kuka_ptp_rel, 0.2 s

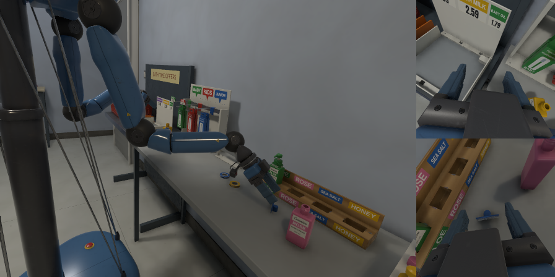R joints 41 13 83 -25 -54 35, 473 -653 62, 28 -69 -67, -93 -37 0, 72. L joints 15 -6 127 0 -66 0, 538 339 200, 79 21 -57, 26 -97 0, 74. Torso joints 718. Base. Camera -146 -933 421, 68 68 -28, 73 -68 10

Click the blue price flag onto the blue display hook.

R: PTP_REL {A1 0.08, A2 0.19, A3 -1.27, A4 -0.29, A5 1.02, A6 0.48}
L: PTP_REL {A1 0.05, A2 0.00, A3 0.00, A4 0.06, A5 0.01, A6 -0.04}
